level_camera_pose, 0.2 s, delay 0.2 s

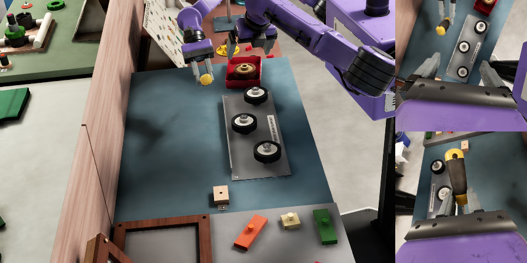R -76 945 1628, 17 66 -74, -99 8 -15, 30. L 57 778 1478, -20 87 46, 97 9 24, 94. Base. Camera 1123, -6 57 82, 99 10 0
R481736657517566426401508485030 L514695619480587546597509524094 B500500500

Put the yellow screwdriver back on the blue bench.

R463745660502586448400505504000
